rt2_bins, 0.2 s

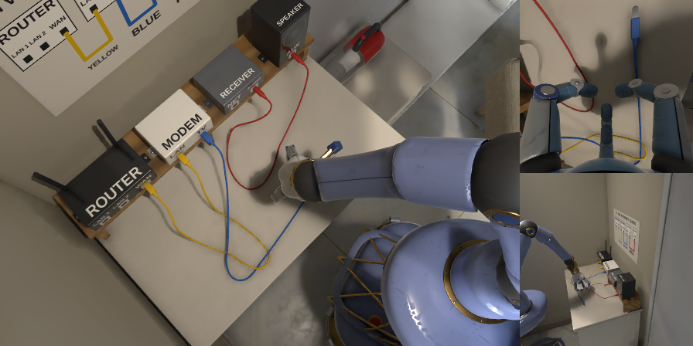R 487 -12 55, 21 -22 -95, -66 69 -31, 28, tips 0 -22 133, 19 11 132, -19 11 133. Camera 408 256 996, 15 -24 -96, -86 -51 -1

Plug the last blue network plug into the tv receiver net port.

0 112 114 125 111 121 76 205 128 128 128 128 128 128 128 128 128
